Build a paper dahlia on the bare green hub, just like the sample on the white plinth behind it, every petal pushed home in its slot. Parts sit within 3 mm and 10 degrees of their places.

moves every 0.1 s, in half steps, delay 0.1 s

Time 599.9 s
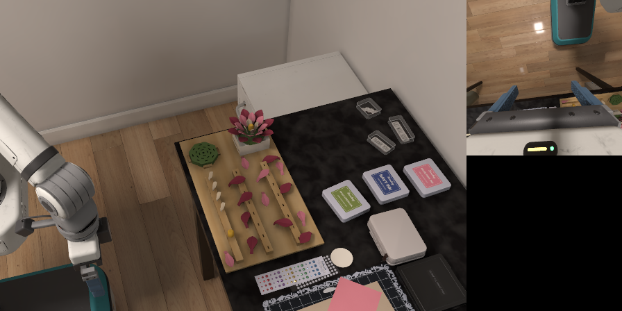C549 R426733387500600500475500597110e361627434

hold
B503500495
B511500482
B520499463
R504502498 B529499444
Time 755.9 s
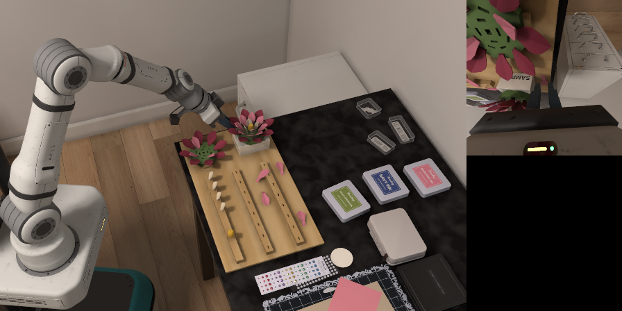C549 R488802541558580512464512592014e401694484

hold
hold
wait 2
R509508501
R515518502
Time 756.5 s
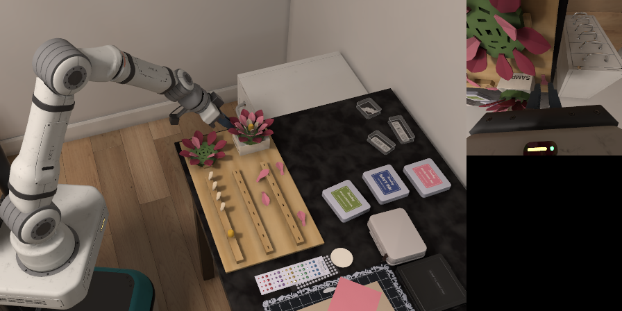C549 R488802541558580512464512592014e402694485

R515520502
R511516502
R509510501
R506508501
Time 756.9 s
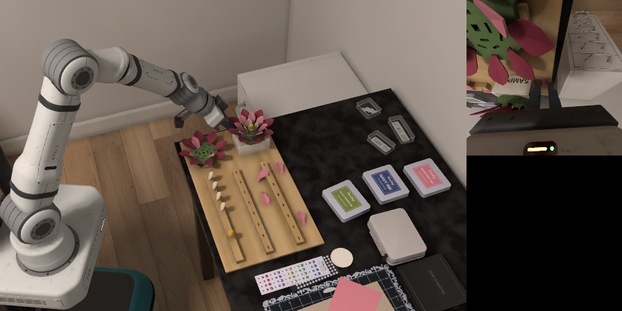C549 R491806541558580512464512592014e405697487

hold
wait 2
R500500500500500500497
hold
R500500500500500500496
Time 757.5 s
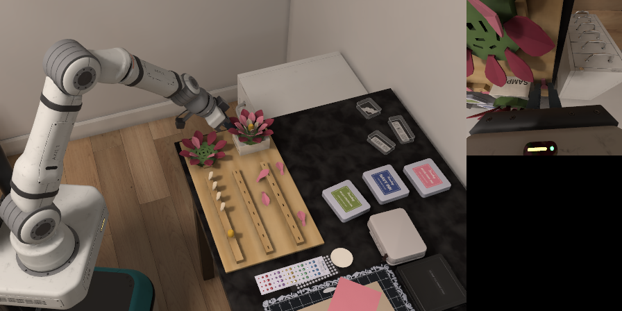C549 R491806541558580512464512592014e405697487

hold
R500500500500500500497
hold
hold
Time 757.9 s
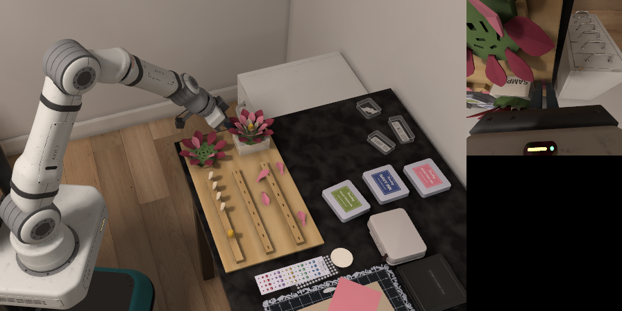C549 R491806541558580512464512592005e405697487

hold
R503502499500500500509
hold
hold
hold
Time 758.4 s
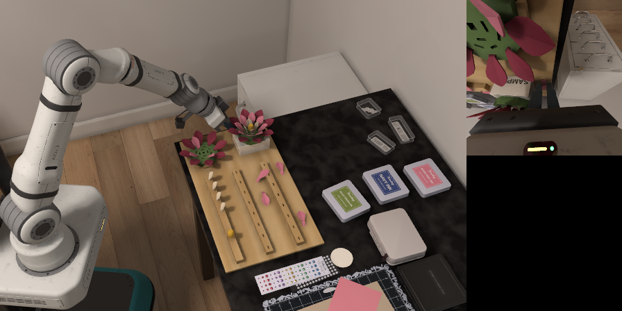C549 R491806541558580512464512592014e405697487

R496494500
R491488499
R485480498
R483476497
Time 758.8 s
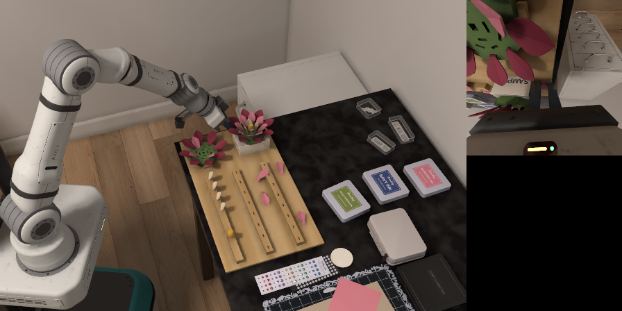C549 R490805541558580512464512592014e403696486

R486480496
R492492497
R497498501
hold
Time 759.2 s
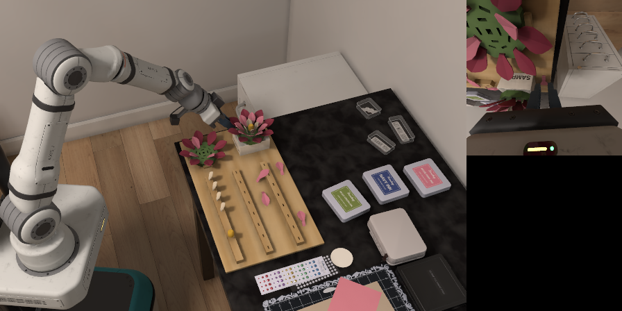C549 R488802540558580512464512592014e401694484

hold
hold
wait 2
R496488500500508500500
R494478501500514500500
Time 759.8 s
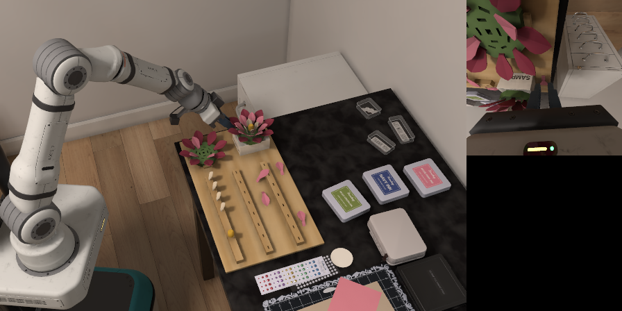C549 R488802540558580512464512593014e401694484

R501494503500512500500
R511516502
R509518501
R503504499
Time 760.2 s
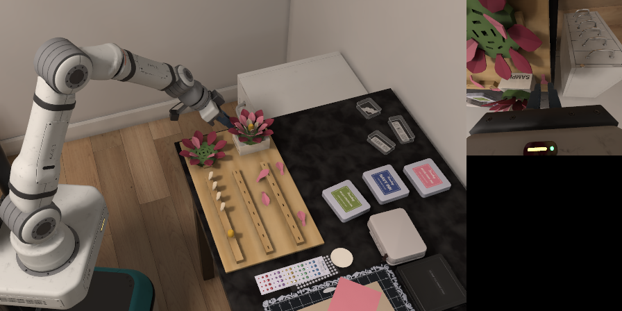C549 R489802541559580508471512595014e402695486

hold
hold
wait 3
R507508500
R513518501
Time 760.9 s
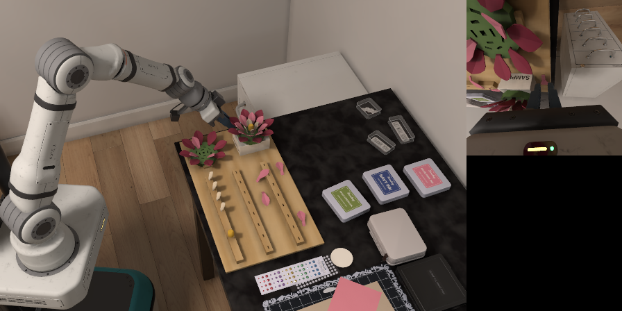C549 R489802541559580508471512595014e402695486

R515520502
R511516502
R507510500
R506508501
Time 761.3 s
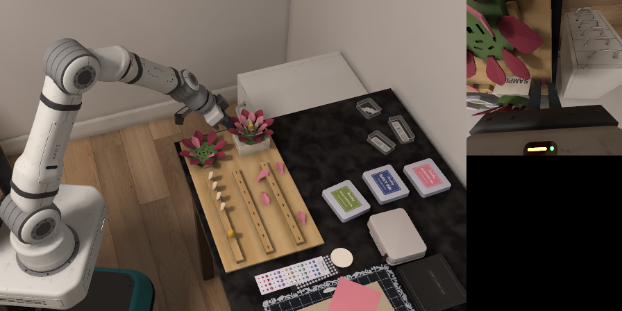C549 R492806541559580508471512595014e405697488

hold
hold
R500500500500500500497
hold
hold
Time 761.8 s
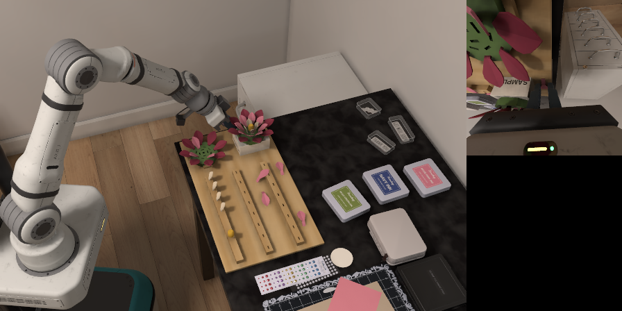C549 R492807541559580508471512595014e406698489

R500498500
R500498500500500500497
hold
hold
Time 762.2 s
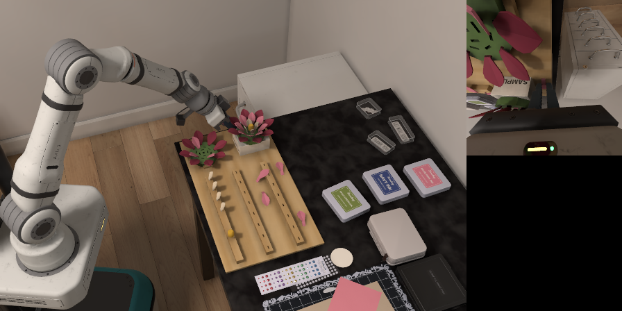C549 R492806541559580508471512595006e405698488

hold
R502502501500500500508
hold
hold
hold
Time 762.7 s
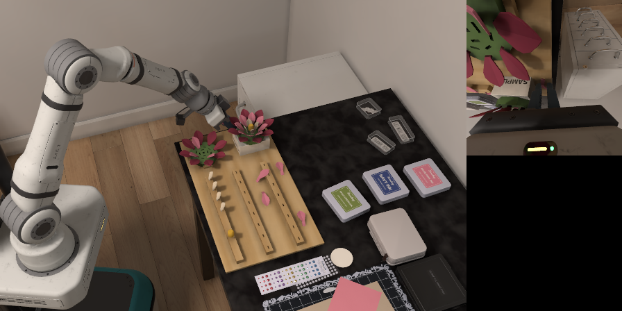C549 R492806541559580508471512595014e406698489

R497496498
R492488497
R487480499
R482476498
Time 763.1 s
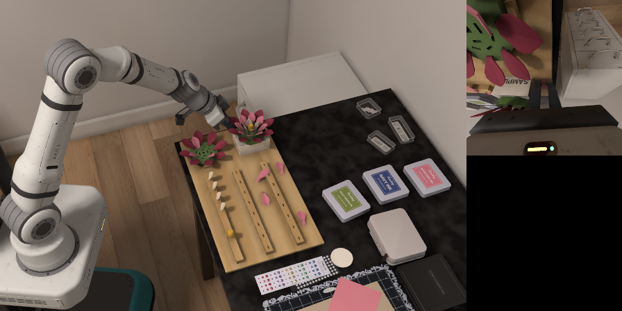C549 R491805541559580508471512595014e404696487

R485482498
R492490497
hold
hold
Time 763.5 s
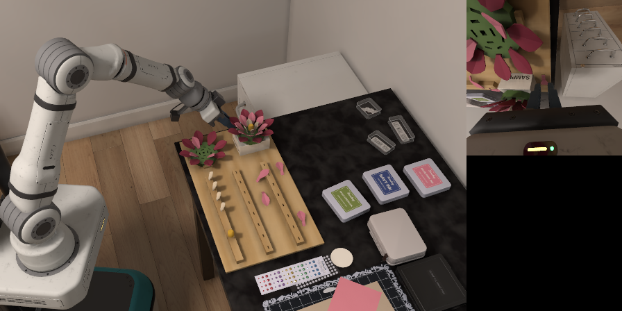C549 R489802541559580508471512595014e402695486

hold
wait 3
R496494510494496501500
R493486519486490503497
R490484527474480507500
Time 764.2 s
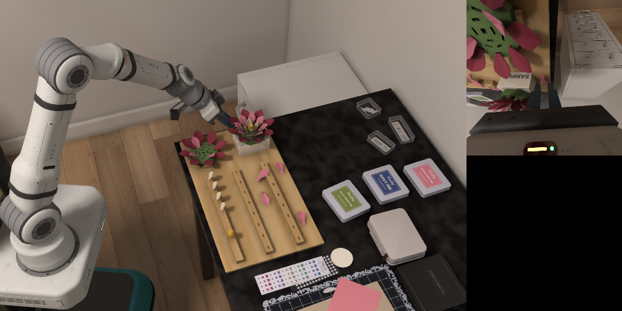C549 R488800543558581506467517593014e401695487

R493486531465472514500
R500488526459464517500
R509490520455458519497
R517492511456458522500
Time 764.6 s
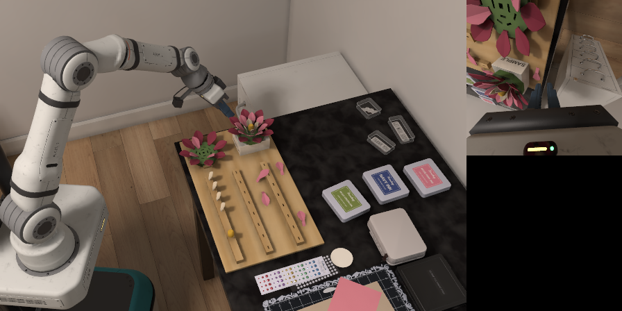C549 R488798548548588495442536573006e404699492

R524496503459458524497
R531502491466464521500
R535510482473472516500
R527516484485484509500
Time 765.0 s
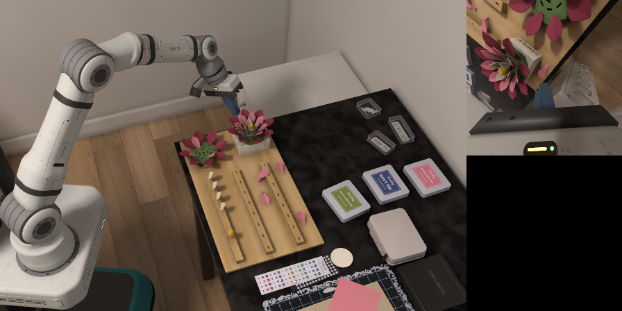C549 R494798547537591483420540545000e412705497

R513518491495492504500
R504514498
hold
R501500498
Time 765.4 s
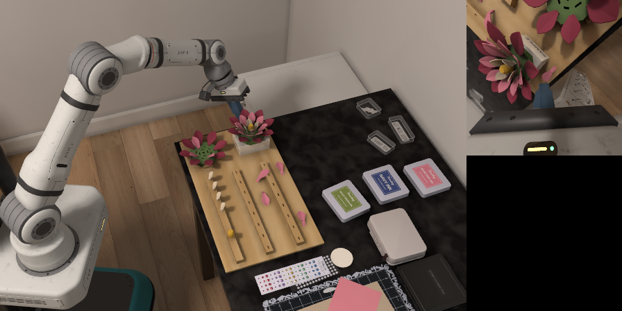C549 R496801546535592482418540541000e414707498

hold
hold
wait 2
R510510499
R519522500
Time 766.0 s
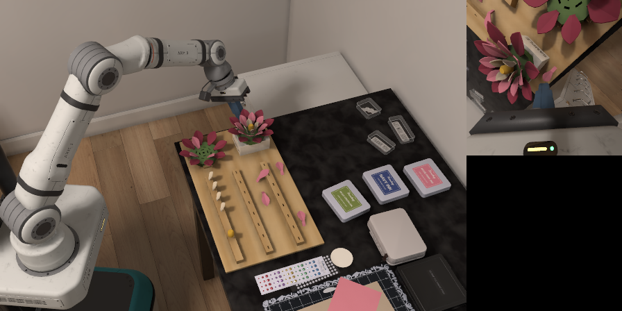C549 R496801545536592482418540541000e414707498

R517526499
R509518496
R505512496
R504510498
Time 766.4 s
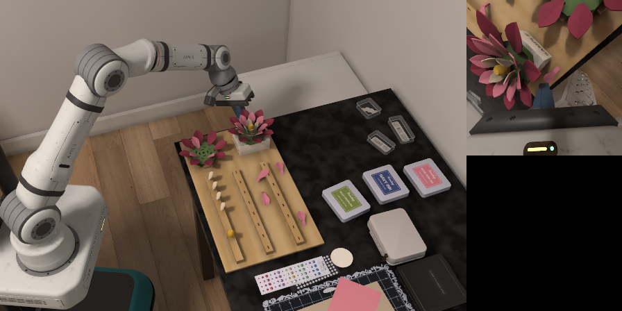C549 R499806545535592482418540541000e417710499

R502508501
R500506500
R497504498
R492502495
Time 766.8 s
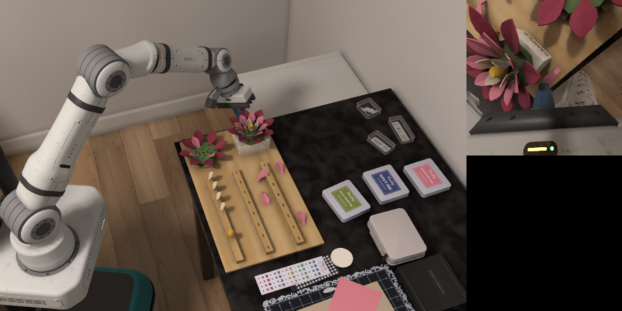C549 R500807545536592482418540541000e417710499

R484500492
R479500489
R477502488
R479502489
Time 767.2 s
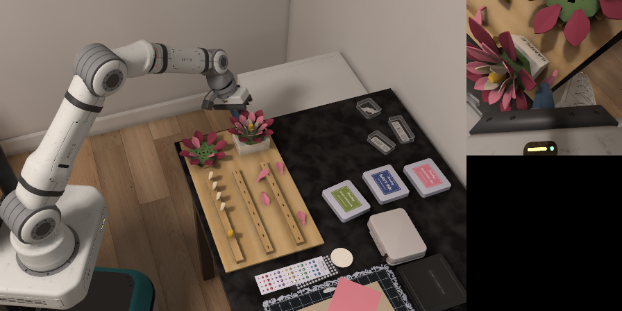C549 R497807543536592482418540541000e416708498

R477504488
R477504488
R477504488
R479502489
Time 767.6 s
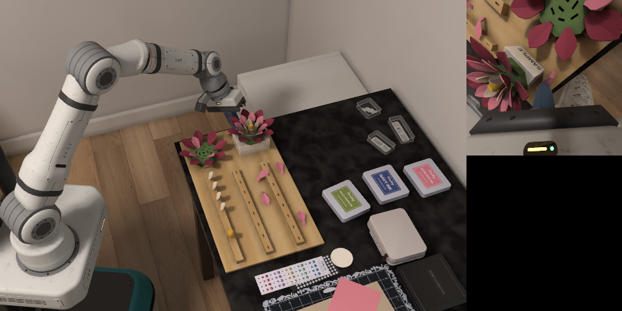C549 R492807541536591482418540541000e412705496

R484498492499502502500
R489492498
R491480504
R489468507
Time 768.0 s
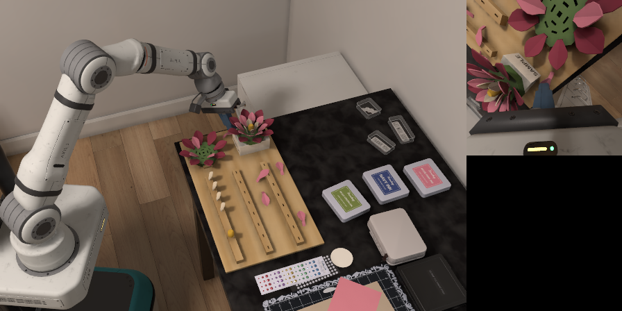C549 R489806540536592481418540542000e410703495

R492474505
R496490502
hold
hold
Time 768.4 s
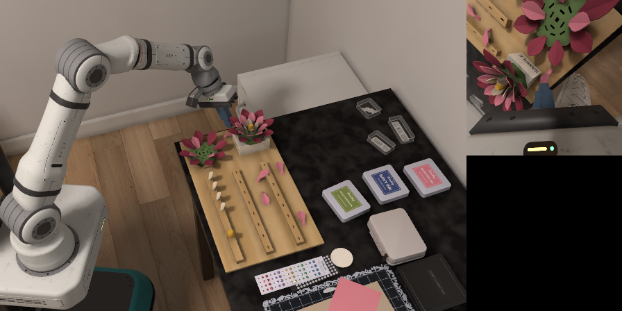C549 R488802541536592482418540542000e409702494

hold
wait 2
R490492505505506503500
R478484509510516506500
R470482507518528513500
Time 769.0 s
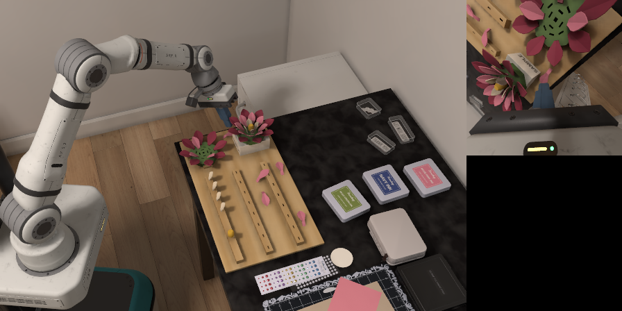C549 R486801542534593483419538545000e408701494

R468484501525540520520
R478486491527550524500
R488490481525554528500
R505498470521548527500
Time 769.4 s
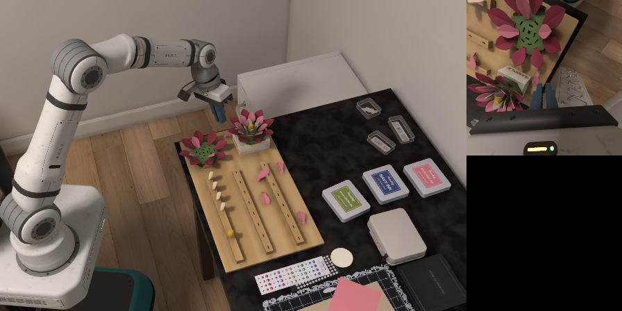C549 R481798541518598490431520570010e408700490

R517506466516540524500
R515518476509524515500
R507526488503510507500
R500518496
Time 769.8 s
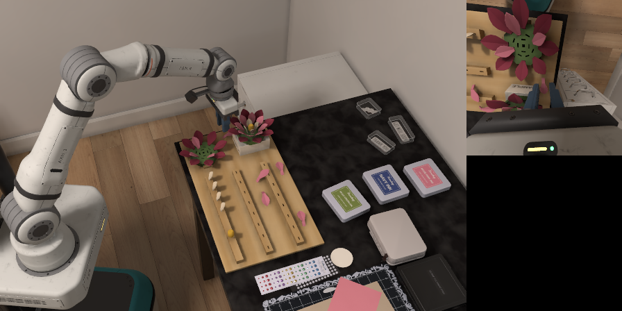C549 R483800535500600500454500589020e414701486

hold
hold
hold
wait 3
R499512502
